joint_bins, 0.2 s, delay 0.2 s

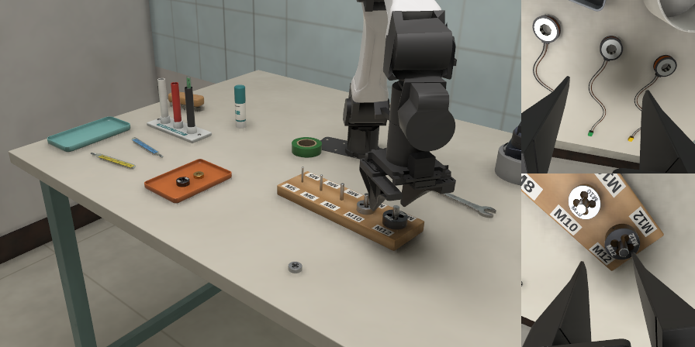R joints 32 20 93 66 90 -14, 336 -139 65, 1 1 -100, -72 69 0, 47. L joints 2 25 75 80 91 1, 397 294 115, -1 3 -100, 2 100 3, 75. Camera 1066 113 491, -75 -49 -45, -54 84 -2

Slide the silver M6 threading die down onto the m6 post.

112 150 100 136 129 110 140 128 128 128 128 128 128 255
